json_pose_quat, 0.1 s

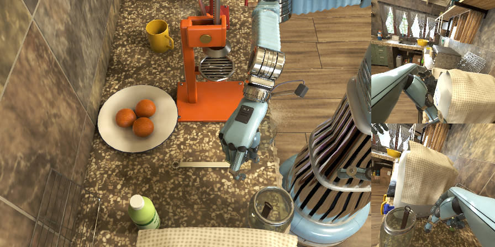R 458 286 236, -25 24 -94, 59 81 5, 15, tips 18 62 127, 16 116 127, 7 70 80, -9 63 72, -20 61 63. L 311 449 415, 74 -3 -67, 5 -99 9, 108, tips 16 -23 126, 25 -155 127, 7 -155 127, -11 -156 122, -28 -156 103. Camera 544 629 983, 8 -53 -85, -100 -4 -7
{"right": {"position": [0.458, 0.286, 0.236], "rotation": [0.157, -0.300, -0.938, -0.075], "gripper": 0.015, "thumb": [0.018, 0.062, 0.127], "index": [0.016, 0.116, 0.127], "middle": [0.007, 0.070, 0.080], "ring": [-0.009, 0.063, 0.072], "little": [-0.020, 0.061, 0.063]}, "left": {"position": [0.311, 0.449, 0.415], "rotation": [0.033, 0.913, 0.043, 0.405], "gripper": 0.108, "thumb": [0.016, -0.023, 0.126], "index": [0.025, -0.155, 0.127], "middle": [0.007, -0.155, 0.127], "ring": [-0.011, -0.156, 0.122], "little": [-0.028, -0.156, 0.103]}}

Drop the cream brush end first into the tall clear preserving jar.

{"right": {"position": [0.464, 0.261, 0.219], "rotation": [0.091, -0.257, -0.960, -0.062], "gripper": 0.014, "thumb": [0.016, 0.062, 0.127], "middle": [0.007, 0.069, 0.081], "little": [-0.020, 0.061, 0.062]}, "left": {"rotation": [0.032, 0.913, 0.043, 0.405]}}
